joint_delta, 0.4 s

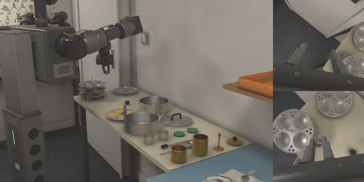R joints 103 9 -102 112 -63 -16 -29, 507 21 1002, 35 30 -89, 65 -76 0, 18. L joints 111 58 -98 117 -84 -8 -24, 540 393 1078, 42 6 -91, 14 -99 0, 60. Torso joints 752. Base. Camera -852 -1528 1455, 70 66 -28, 68 -73 -1

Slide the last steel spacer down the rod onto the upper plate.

R501501501502500500502482 L502501501503498501502500 B500500590
